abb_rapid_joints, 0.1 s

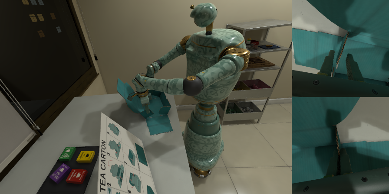R joints 56 28 -60 111 77 -121 -75, 501 -118 60, 43 0 -90, -2 -100 -1, 4. L joints 88 19 -89 71 123 -110 -100, 537 111 78, -9 2 -100, -13 -99 -1, 28. Torso joints 364. Base. Camera 673 800 631, -16 -82 -54, -95 27 -13
T_ROB_R: MoveAbsJ [56.3,28.4,-60.2,110.8,77.5,-120.7,-74.6], vmax, fine, tool0;
T_ROB_R: g_MoveTo 3.5;
T_ROB_L: MoveAbsJ [88.5,19.0,-89.0,70.9,123.3,-110.4,-99.9], vmax, fine, tool0;
T_ROB_L: g_MoveTo 27.8;
Set_torso [363.5];
Set_base [0.0,0.0,0.0];

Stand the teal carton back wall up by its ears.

T_ROB_R: MoveAbsJ [55.9,28.1,-60.3,109.8,77.1,-119.9,-75.8], vmax, fine, tool0;
T_ROB_R: g_MoveTo 4.8;
T_ROB_L: MoveAbsJ [88.5,18.9,-89.0,70.6,123.2,-110.4,-100.0], vmax, fine, tool0;
